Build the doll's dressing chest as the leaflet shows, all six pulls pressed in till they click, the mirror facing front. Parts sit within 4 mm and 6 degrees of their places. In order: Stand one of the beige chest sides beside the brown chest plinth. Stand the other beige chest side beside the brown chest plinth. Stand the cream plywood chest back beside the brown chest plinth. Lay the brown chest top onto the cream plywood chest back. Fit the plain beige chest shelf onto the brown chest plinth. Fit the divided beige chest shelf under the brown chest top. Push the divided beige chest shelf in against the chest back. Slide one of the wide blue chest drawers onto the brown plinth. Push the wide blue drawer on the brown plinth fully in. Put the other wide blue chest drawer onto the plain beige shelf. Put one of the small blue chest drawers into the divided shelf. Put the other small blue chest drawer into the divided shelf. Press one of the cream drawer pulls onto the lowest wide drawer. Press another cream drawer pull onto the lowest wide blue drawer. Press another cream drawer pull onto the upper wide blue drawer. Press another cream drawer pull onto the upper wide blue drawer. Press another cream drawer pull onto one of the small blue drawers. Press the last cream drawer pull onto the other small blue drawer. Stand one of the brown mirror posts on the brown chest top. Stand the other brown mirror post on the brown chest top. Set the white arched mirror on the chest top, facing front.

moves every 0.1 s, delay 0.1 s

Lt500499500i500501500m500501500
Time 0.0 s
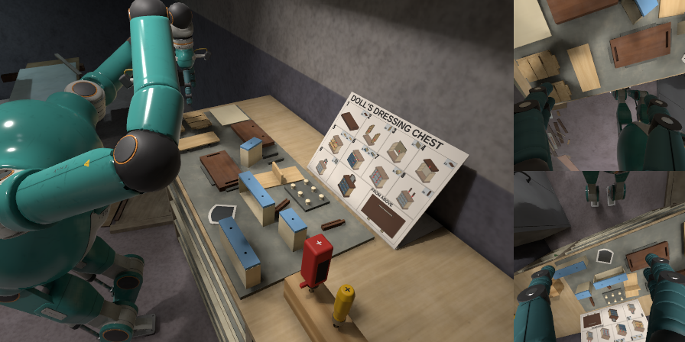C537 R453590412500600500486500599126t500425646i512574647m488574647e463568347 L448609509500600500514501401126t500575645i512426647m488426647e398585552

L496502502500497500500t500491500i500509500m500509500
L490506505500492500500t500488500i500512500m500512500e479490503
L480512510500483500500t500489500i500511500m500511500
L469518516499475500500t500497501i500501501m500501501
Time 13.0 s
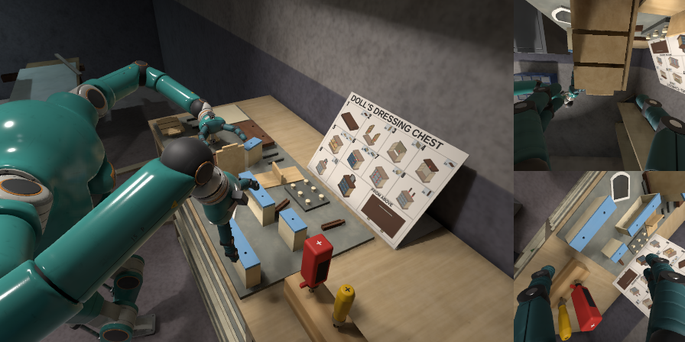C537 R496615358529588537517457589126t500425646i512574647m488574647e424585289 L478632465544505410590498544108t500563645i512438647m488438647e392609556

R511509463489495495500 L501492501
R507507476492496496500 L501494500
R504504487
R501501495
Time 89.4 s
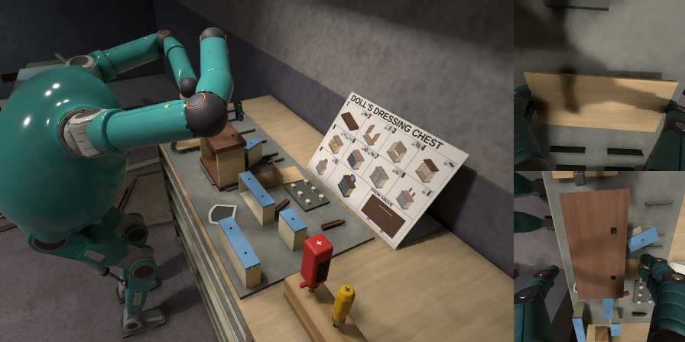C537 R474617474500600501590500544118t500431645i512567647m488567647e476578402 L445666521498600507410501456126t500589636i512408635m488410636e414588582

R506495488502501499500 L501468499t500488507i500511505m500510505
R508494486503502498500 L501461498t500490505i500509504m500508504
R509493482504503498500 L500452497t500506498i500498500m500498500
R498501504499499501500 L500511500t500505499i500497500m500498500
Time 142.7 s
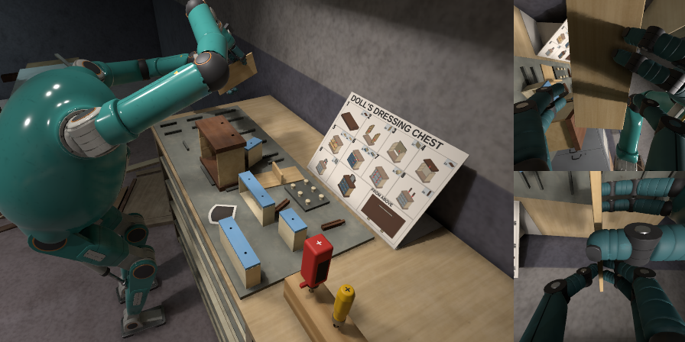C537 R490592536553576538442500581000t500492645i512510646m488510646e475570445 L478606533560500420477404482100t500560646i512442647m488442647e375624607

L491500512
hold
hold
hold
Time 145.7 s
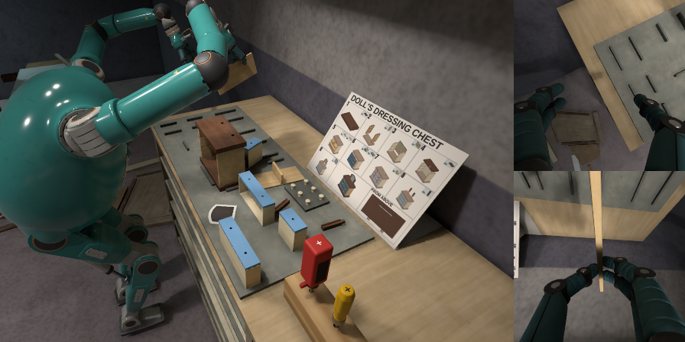C537 R490592535553576537442500581000t500492645i512510646m488510646e474569442 L434621607542591497493500400100t500560646i512442647m488442647e337585608

B475479484
B468474481
B464470478
B460468475
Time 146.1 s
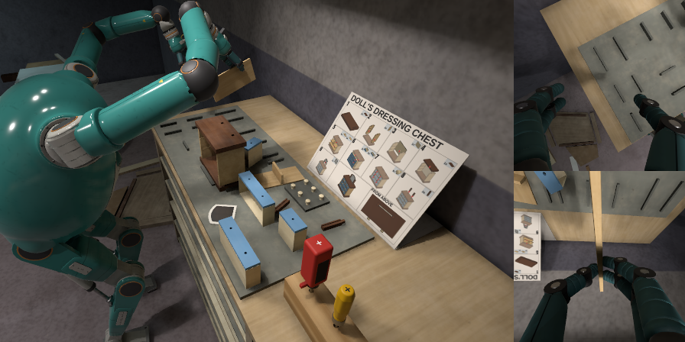C537 R487592515555576535446500584000t500492645i512510646m488510646e465569420 L434621589542591495488500401100t500560646i512442647m488442647e338585593

B459466474
B458466474
B459467475
B462469476
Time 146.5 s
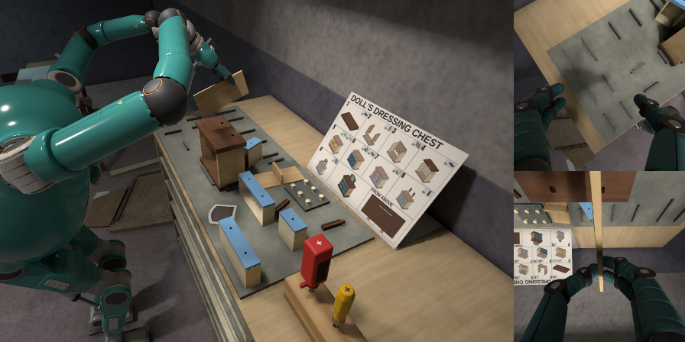C537 R480592483557576531453500588000t500492645i512510646m488510646e451569391 L433621561541591492481500402100t500560646i512442647m488442647e337585574

B466471478
B471475481
B477481485
B484487490
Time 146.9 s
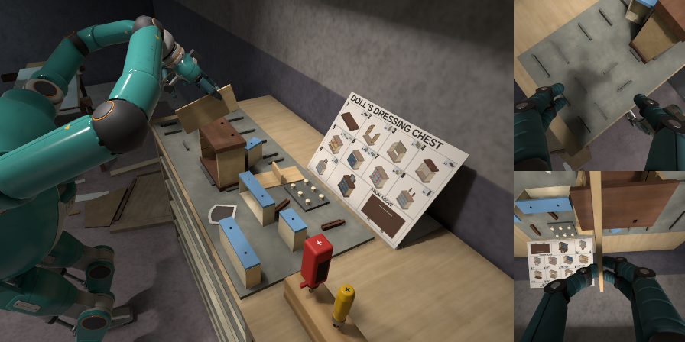C537 R473591458559576527458500591000t500492645i512510646m488510646e440569370 L431620539541591490475500403100t500560646i512442647m488442647e336585559

B491493495
hold
hold
hold
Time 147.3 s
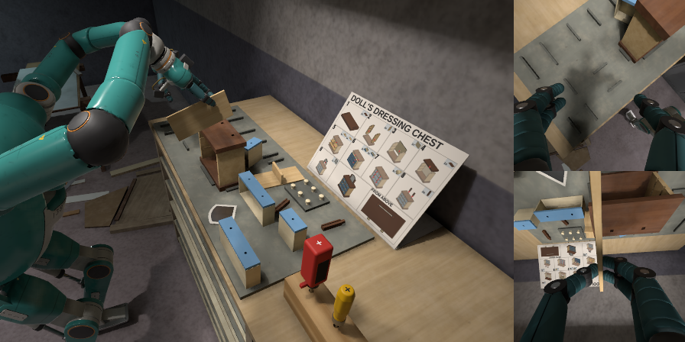C537 R471591453559576526460500591000t500492645i512510646m488510646e437569367 L430620535541591489473500404100t500560646i512442647m488442647e336585557

hold
hold
hold
hold
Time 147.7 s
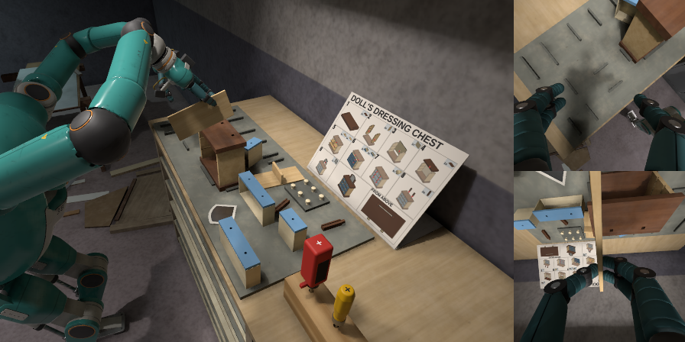C537 R471591454559576526460500592000t500492645i512510646m488510646e438569367 L430621535541591489473500404100t500560646i512442647m488442647e336585557

R496504502499497497500
R490509504498492494500
R480516507496486489500
R473522510494480484500
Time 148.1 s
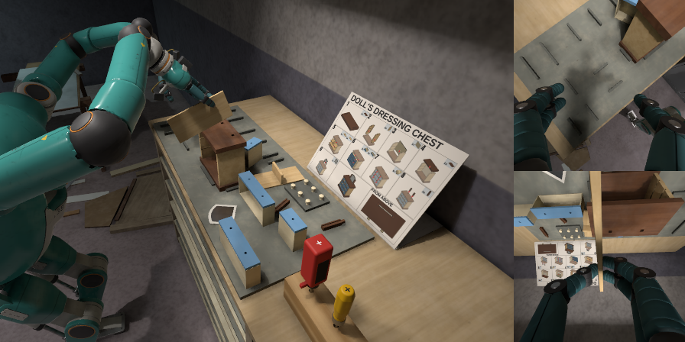C537 R468594455562573529453505588000t500492645i512510646m488510646e438571365 L430621535541591489473500404100t500560646i512442647m488442647e336585557

R468528512492476481500
R466530513491475480500
R465530513491476478500t500517491
R465529513491478477500
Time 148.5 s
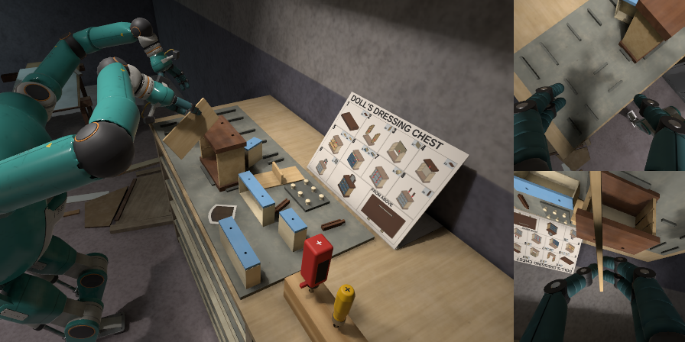C537 R455606460569558544431532566000t500492645i512510646m488510646e440575365 L430621535540591489473500404100t500560646i512442647m488442647e336585557

R465530514491479475500
R466532513490480473500e501508524
R471535511490481472500
R478538508490483471500
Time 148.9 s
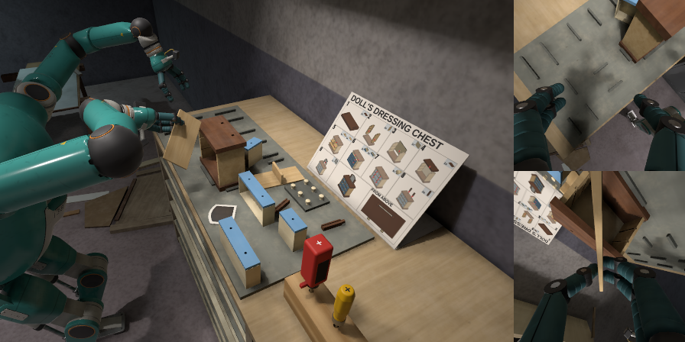C537 R441618466572538559435566537000t500492645i512510646m488510646e441580374 L430621535540591489473500404100t500560646i512442647m488442647e336585557

R488545504490486470500
R496549501490488468500e500527527
R500550500490489467500e498527528
R501548500491489468500e497527526
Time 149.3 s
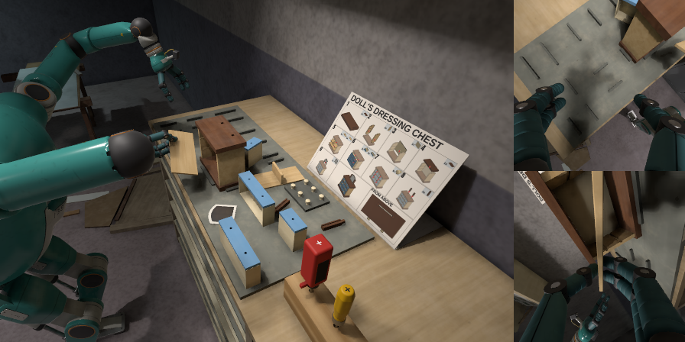C537 R437638468571515569467593514000t500492645i512510646m488510646e441591385 L430620535541591489473500404100t500560646i512442647m488442647e336585557

R504541501492491474500
R508530503494493481500e499523507
R512516506497496490500e502517495
R514506506e503508491
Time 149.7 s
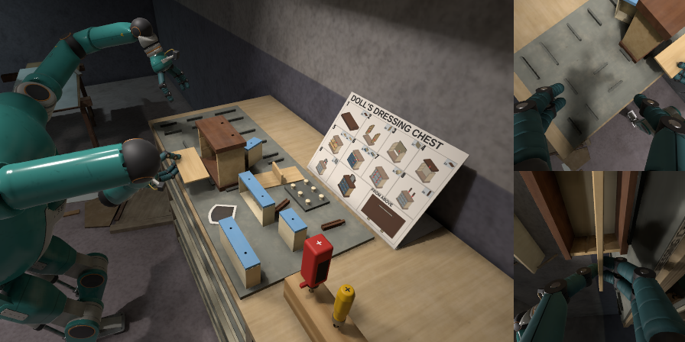C537 R439653470564499576500600502000t500492645i512510646m488510646e440601389 L430621535541591489473500404100t500560646i512442647m488442647e336585557

R509500504
hold
hold
hold
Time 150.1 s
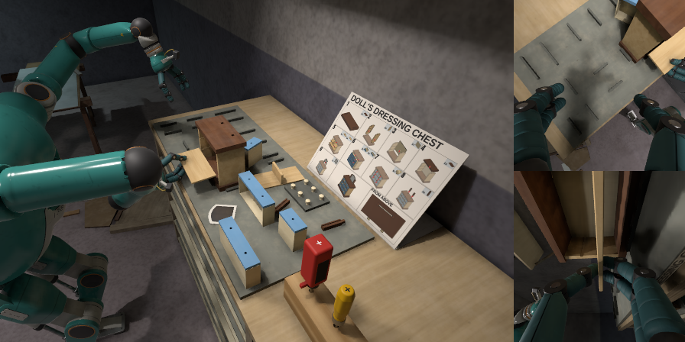C537 R442653471564499577500600502000t500492645i512510646m488510646e441601388 L430621535540591489473500404100t500560646i512442647m488442647e336585557

hold
hold
R500500500500500499500
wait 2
R501500501499500501500
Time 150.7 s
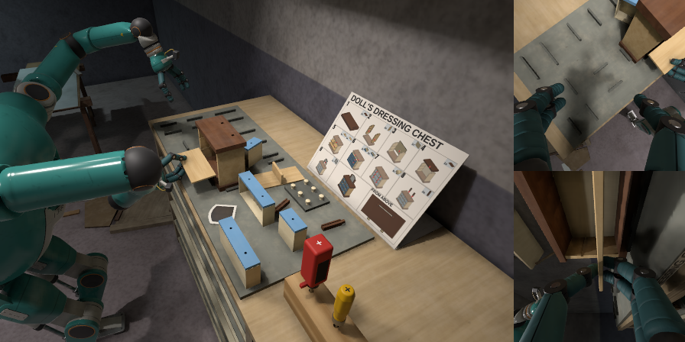C537 R442653471564498577501600502000t500492645i512510646m488510646e441601388 L430621535540591489473500404100t500560646i512442647m488442647e336585557

R502500501498500501500
R502499501498500501500
R501500501498499502500
R502500502
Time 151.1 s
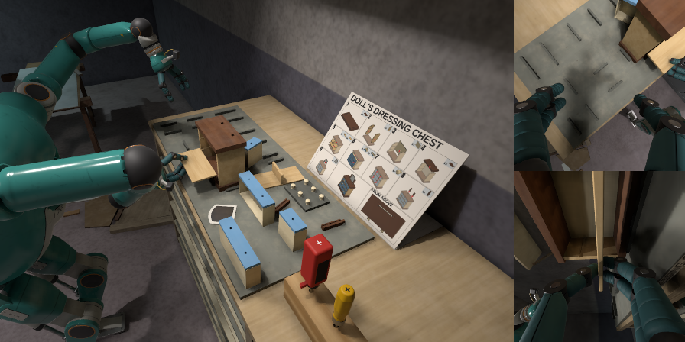C537 R443653471564501577500600499000t500492645i512510646m488510646e441600388 L430621535541591489473500404100t500560646i512442647m488442647e336585557

R503500502499500501500
R503500501
R503499501
R504500502
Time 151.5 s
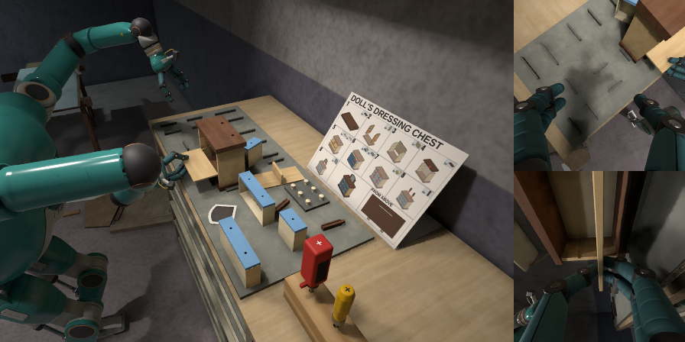C537 R444653472564503577498600498000t500492645i512510646m488510646e441599387 L430621535541591489473500404100t500560646i512442647m488442647e336585557

R505500502
R505500502
R506500502
R506500502
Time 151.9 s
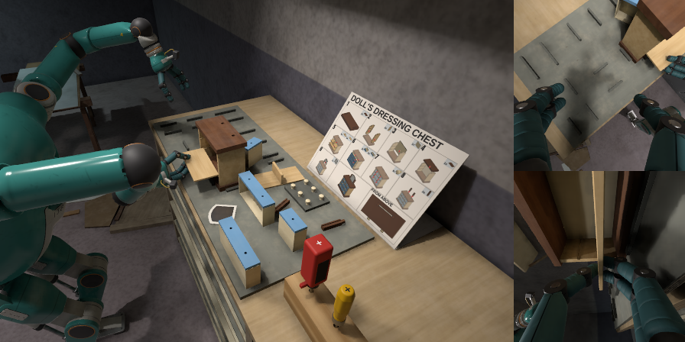C537 R445653473564503577498600498000t500492645i512510646m488510646e441599387 L430621535541591489473500404100t500560646i512442647m488442647e336585557

R506500502
R499500498
hold
hold
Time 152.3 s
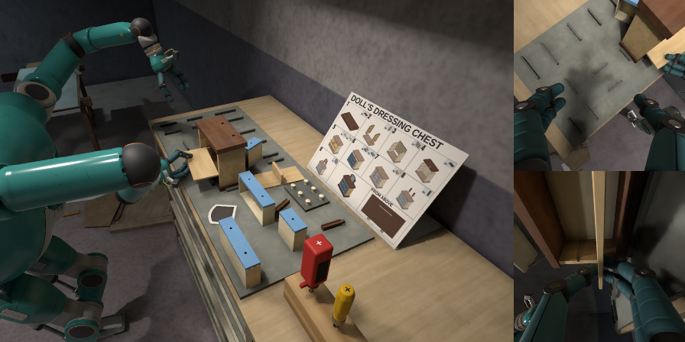C537 R446653473564503577498600498000t500492645i512510646m488510646e441599387 L430621535541591489473500404100t500560646i512442647m488442647e336585557

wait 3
R502500500
R504500501
R506500501
R506500501
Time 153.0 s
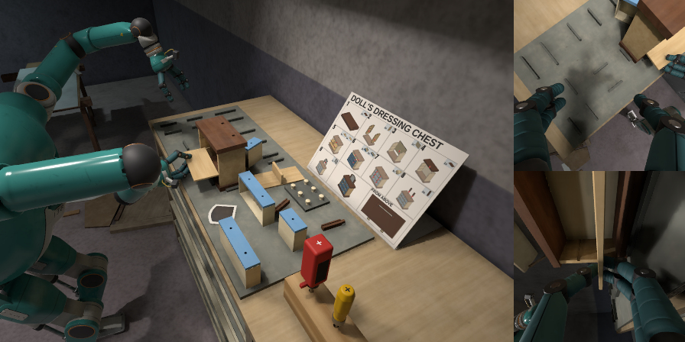C537 R446653474563503577498600498000t500492645i512510646m488510646e441599387 L430621535541591489473500404100t500560646i512442647m488442647e336585557

R500500499
hold
hold
R501500499
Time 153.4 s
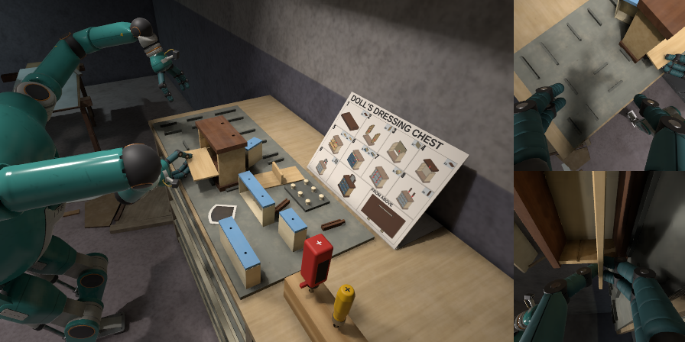C537 R446653474564503577498600498000t500492645i512510646m488510646e441599387 L430621535541591489473500404100t500560646i512442647m488442647e336585557

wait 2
R497500497
R492500495
R488500494
R488500495
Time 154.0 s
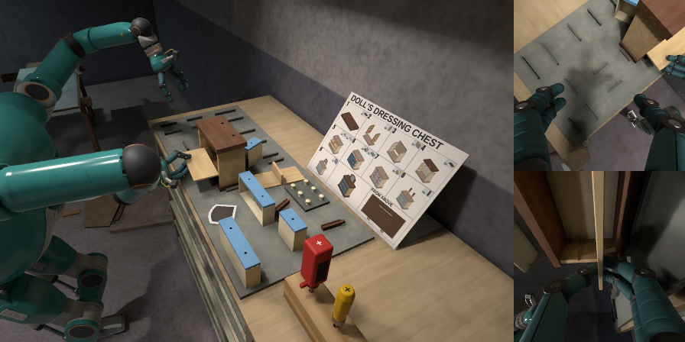C537 R444653472564503577498600498000t500492645i512510646m488510646e441600387 L431621535540591489473500404100t500560646i512442647m488442647e336585557

R492500498
hold
hold
hold
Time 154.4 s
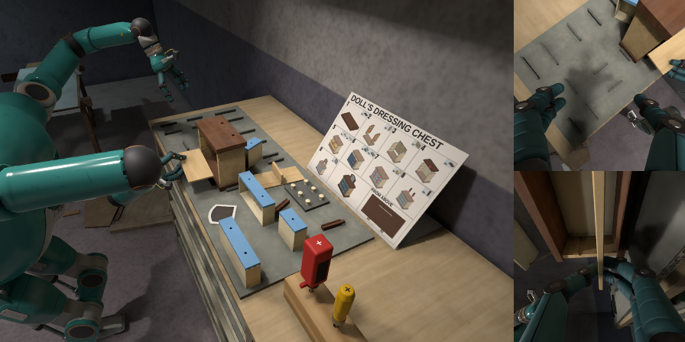C537 R442653472564503577498600498000t500492645i512510646m488510646e441600387 L430621535540591489473500404100t500560646i512442647m488442647e336585557

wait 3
R501500500500499500500
R502501499500498500500
R503500499500497500500
R504500499500496501500
R503500500
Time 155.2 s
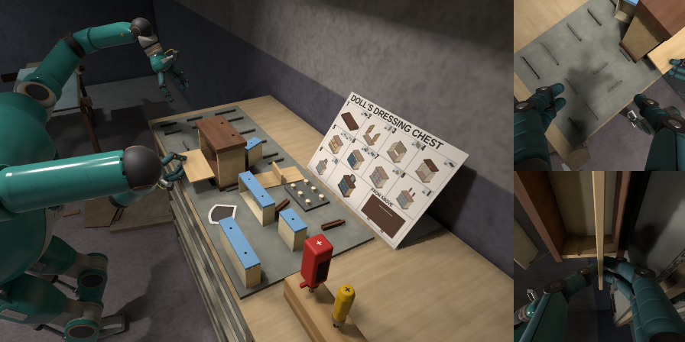C537 R442653471561503579498600498000t500492645i512510646m488510646e442599385 L430621535541591489473500404100t500560646i512442647m488442647e336585557

R503500500499499500500
R503500502
R504500502
R504500502
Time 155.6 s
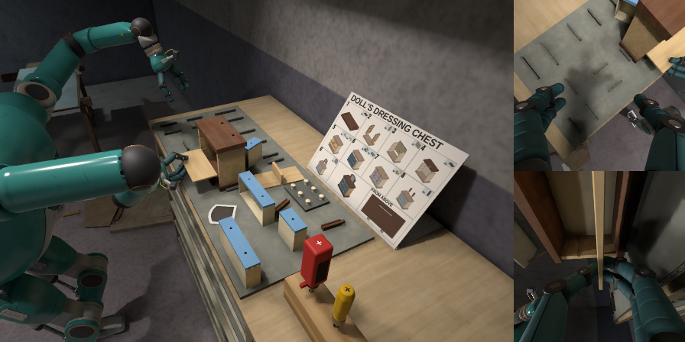C537 R444653472559504580498600497000t500492645i512510646m488510646e442598384 L430621535541591489473500404100t500560646i512442647m488442647e336585557

R504500502
R505499503
R505500503
R506500502
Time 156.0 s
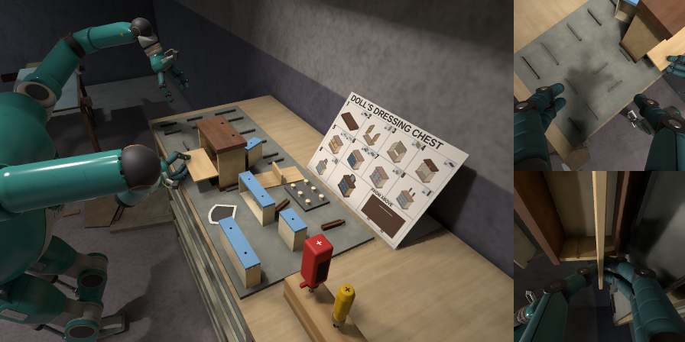C537 R445653473559504580498600497000t500492645i512510646m488510646e442598384 L430621535541591489473500404100t500560646i512442647m488442647e336585557

R506500501
R500500500
R499500498
hold
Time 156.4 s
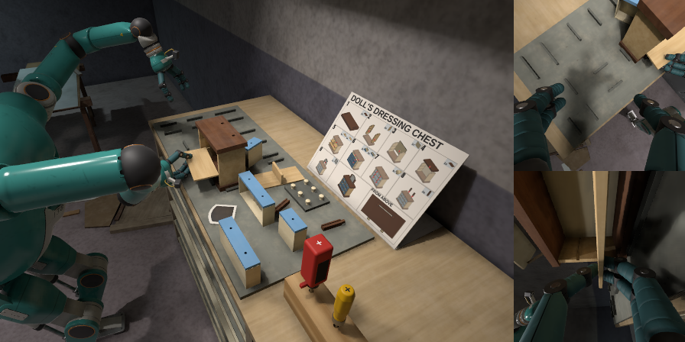C537 R446653474560504580497600497000t500492645i512510646m488510646e442598384 L430621535541591489473500404100t500560646i512442647m488442647e336585557

hold
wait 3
R503500499
R505500500
R506500501
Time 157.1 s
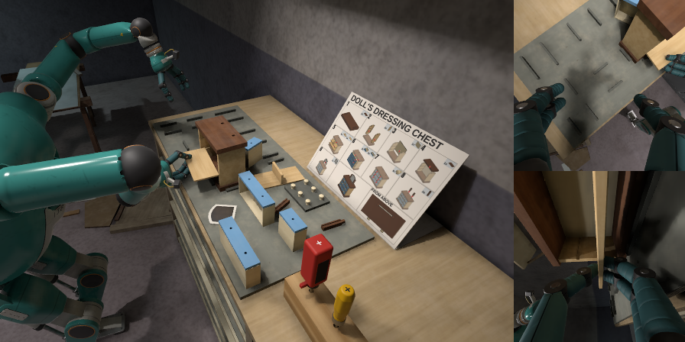C537 R446653473559504580497600497000t500492645i512510646m488510646e442598384 L430621535541591489473500404100t500560646i512442647m488442647e336585557

R507500501
R508500501
R500500499500500500500
R498500496
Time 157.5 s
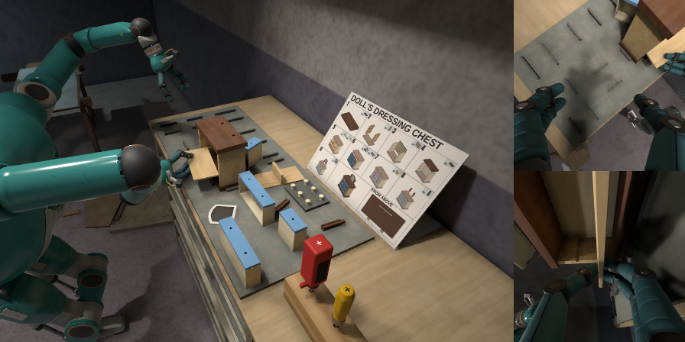C537 R448653475559504581497600497000t500492645i512510646m488510646e442598384 L430621535541591489473500404100t500560646i512442647m488442647e336585557

hold
hold
hold
hold
R497500496
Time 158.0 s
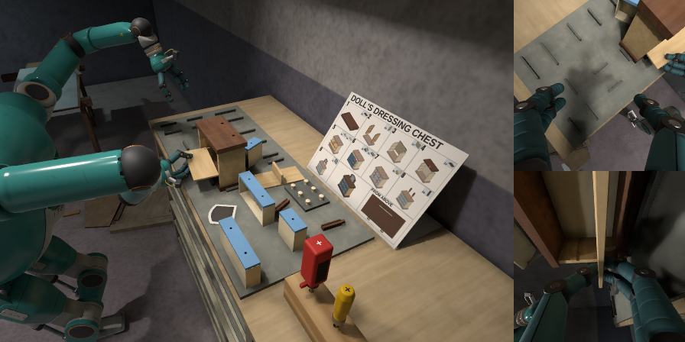C537 R447653474559504581497600497000t500492645i512510646m488510646e442598384 L430621535541591489473500404100t500560646i512442647m488442647e336585557

R491500494
R488500494
R487500496
R492500498
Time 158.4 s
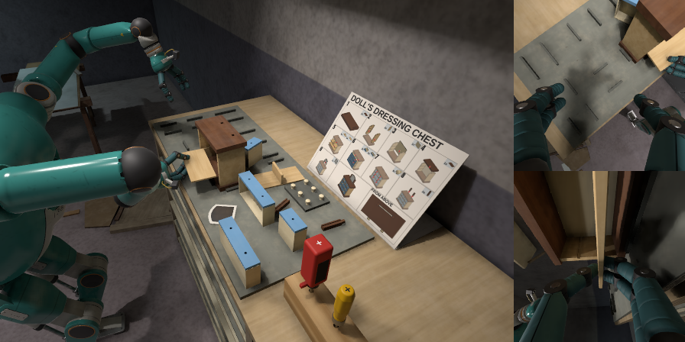C537 R443653472559504580497600497000t500492645i512510646m488510646e442599384 L431621535540591489473500404100t500560646i512442647m488442647e336585557

hold
hold
hold
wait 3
R500500499500497500500
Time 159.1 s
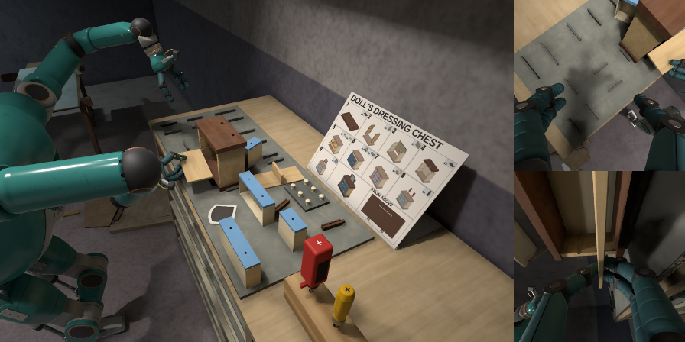C537 R442653472559504581497600497000t500492645i512510646m488510646e442599384 L430621535541591489473500404100t500560646i512442647m488442647e336585557

R501500498500495500500
R503500498500494500500
R503500499500495500500
hold
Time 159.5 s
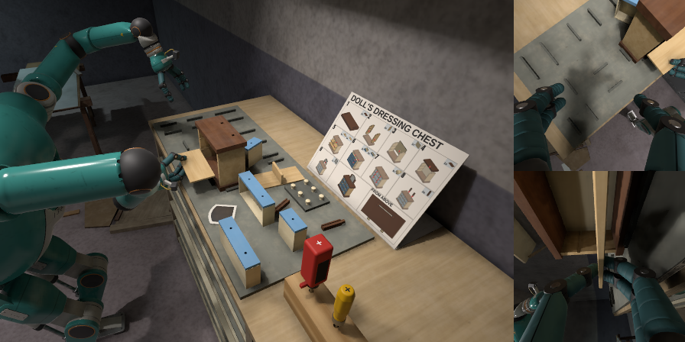C537 R442653471553504585498600497000t500492645i512510646m488510646e443597380 L430621535541591489473500404100t500560646i512442647m488442647e336585557

Rt500516492i500484492m500486493
hold
hold
hold
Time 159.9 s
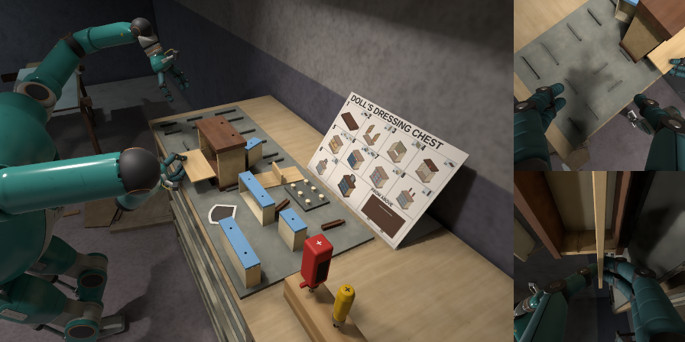C537 R443653471552504585497600497000t500492645i512509646m488509646e443597380 L430621535541591489473500404100t500560646i512442647m488442647e336585557

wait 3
R502499500
R503499501500500499500
R503500501
R502501502
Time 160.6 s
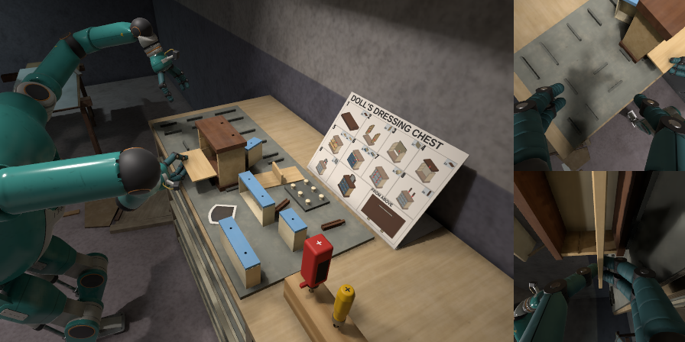C537 R443653471553503585498600497000t500492645i512509646m488509646e443597380 L430621535541591489473500404100t500560646i512442647m488442647e336585557

R503500502
R504500502
R505500502e499497503
R505500502
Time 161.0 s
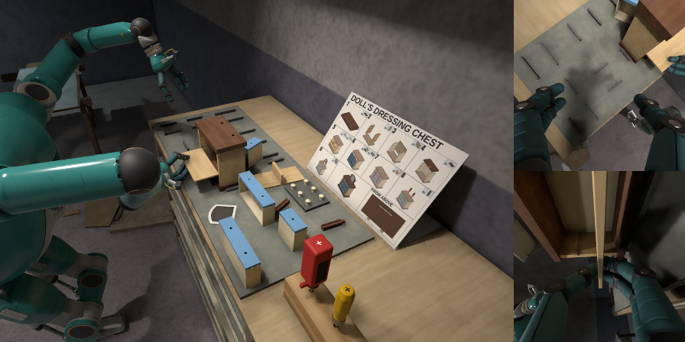C537 R445653472553503585498600497000t500492645i512509646m488509646e443597381 L430621535541591489473500404100t500560646i512442647m488442647e336585557

R505499503
R505500503
R505500502
R504500502
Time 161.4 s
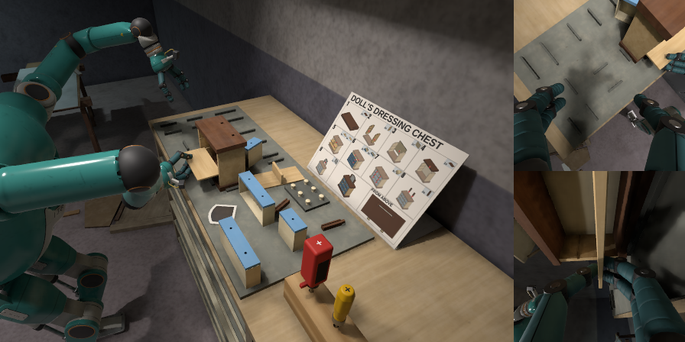C537 R447653473553503585498600497000t500492645i512509646m488509646e442596381 L430621535540591489473500404100t500560646i512442647m488442647e336585557

R505500502
R505500503
R505500503
R505500503
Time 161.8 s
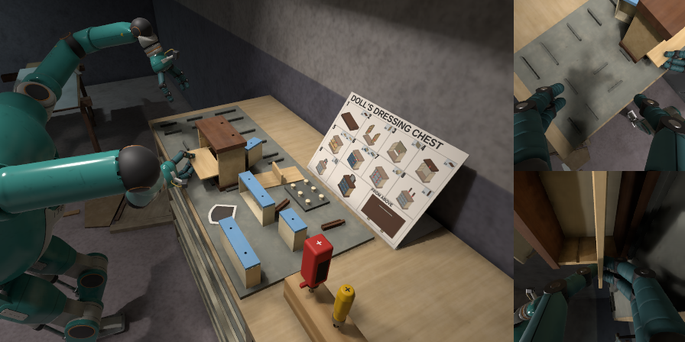C537 R449653474553503585498600497000t500492645i512509646m488509646e442596381 L430621535540591489473500404100t500560646i512442647m488442647e336585557

R505500502
R505500502
R505500502
R505500503
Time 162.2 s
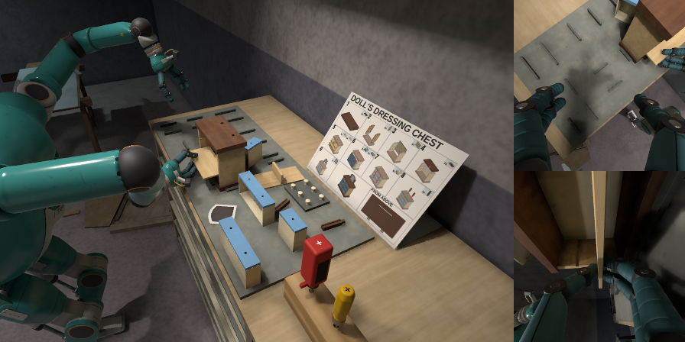C537 R452653475553503585498600497000t500492645i512509646m488509646e442596381 L430621535540591489473500404100t500560646i512442647m488442647e336585557

R505500503
R505500502
R504500502
R505500502
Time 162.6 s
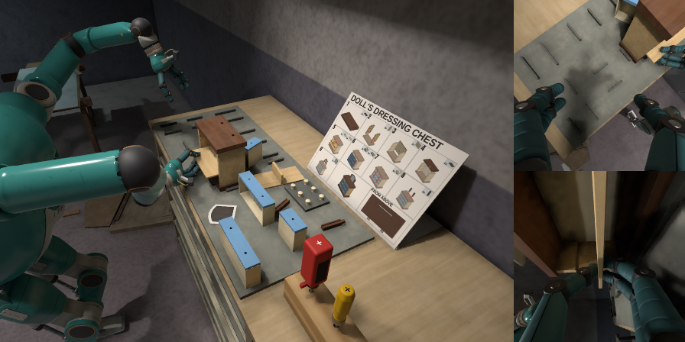C537 R454653476553503585498600497000t500492645i512509646m488509646e442596381 L430621535540591489473500404100t500560646i512442647m488442647e336585557

R505500503
R505500503
R505500503
R505500502
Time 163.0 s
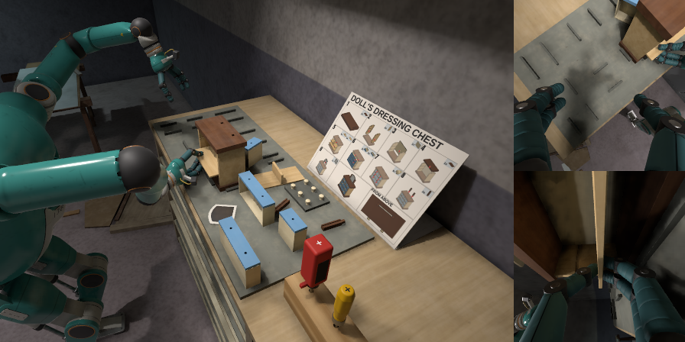C537 R456653478553503585498600498000t500492645i512509646m488509646e442596381 L430621535540591489473500404100t500560646i512442647m488442647e336585557

R505500502e499498503
R505500503
R505500503
R504500502
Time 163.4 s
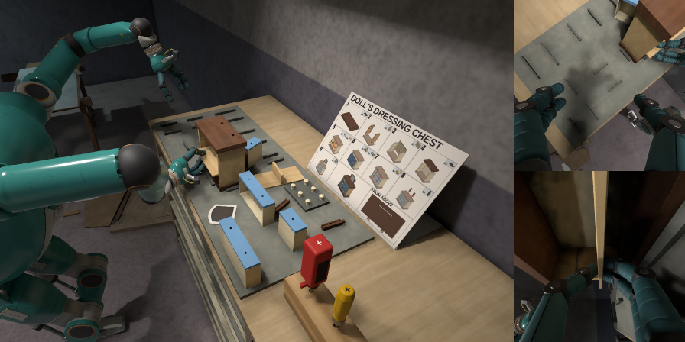C537 R458653479552503585498600498000t500492645i512509646m488509646e442596382 L430621535540591489473500404100t500560646i512442647m488442647e336585557

R505500502
R505500503
R505500503
R505500503
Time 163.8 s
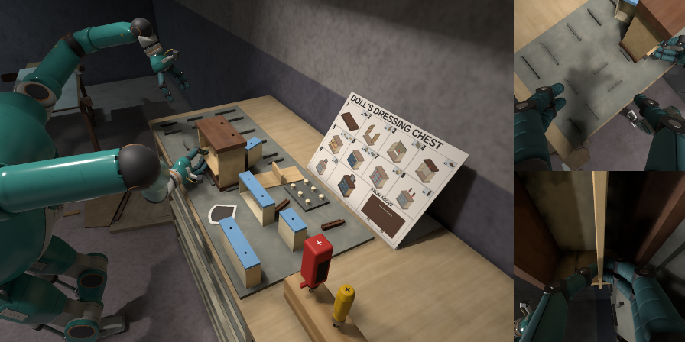C537 R460653480552503585498600498000t500492645i512509646m488509646e442596382 L430621535540591489473500404100t500560646i512442647m488442647e336585557

R505500502
R503500502
R502500501
hold
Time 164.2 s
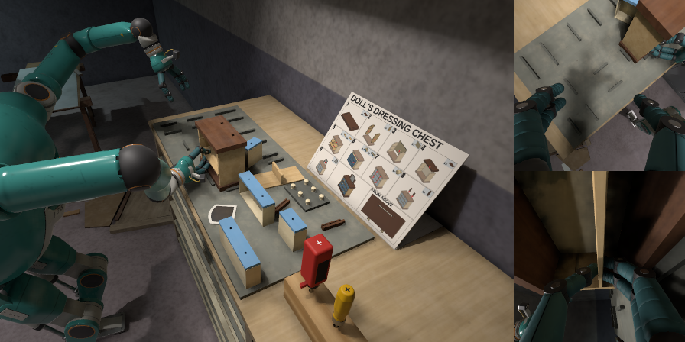C537 R462653481552503585498600498000t500492645i512509646m488509646e442596382 L430621535541591489473500404100t500560646i512442647m488442647e336585557

hold
Rt500513494i500488495m500490496
Rt500504498i500496498m500497498
Rt500499500i500501500m500501500
Rt500498500i500502500m500502500
Rt500498500i500502500m500502500
hold
R499500499
R493500496m500499500
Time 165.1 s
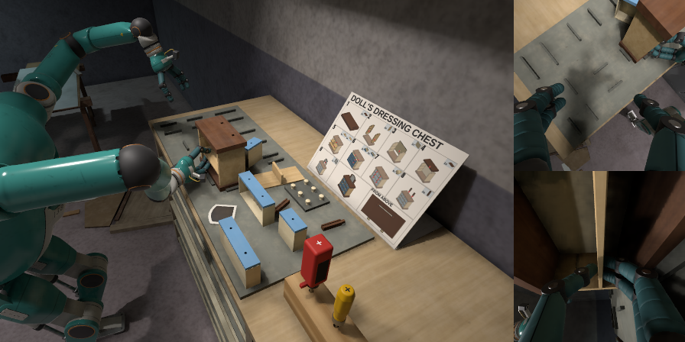C537 R462653481552503585498600497006t500489646i512512646m488512646e442596382 L430621535541591489473500404100t500560646i512442647m488442647e336585557

R486499493i500501500
R479496489501500503500e501495495
R476489487503501507500t500498500i500499500e501491492
R484473488507503516500e501482483
